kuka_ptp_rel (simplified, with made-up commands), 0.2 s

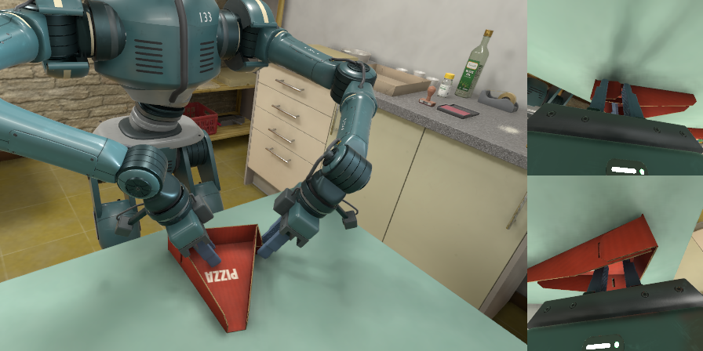R joints 88 42 -109 105 -86 41 -22, 449 -67 17, 9 51 -85, -98 18 0, 26. L joints 82 20 -97 67 -62 76 -89, 486 28 29, -32 -38 -87, 75 -66 0, 26. Torso joints 376. Base. Camera 880 -305 466, -69 53 -49, 54 83 13

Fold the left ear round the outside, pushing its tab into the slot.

R: GRIP(26.0)
L: PTP_REL {A1 0.03, A2 -0.30, A3 -0.01, A4 -0.11, A5 -0.14, A6 0.04, A7 -0.27}
L: GRIP(26.0)
